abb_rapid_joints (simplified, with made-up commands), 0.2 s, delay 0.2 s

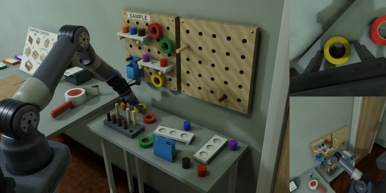R joints 17 69 67 -47 29 -97, 633 -258 17, 24 -45 -86, -88 -47 0, 79. Torso joints 501. Camera -618 -588 793, 85 20 -48, 19 -98 -8
MoveAbsJ [17.1,69.3,66.8,-46.7,29.2,-96.8], v10, fine, tool0;
g_MoveTo 79.5;
Set_torso [501.2];

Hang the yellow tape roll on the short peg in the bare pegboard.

MoveAbsJ [17.0,69.3,66.7,-46.4,29.4,-97.1], v10, fine, tool0;
g_MoveTo 53.4;
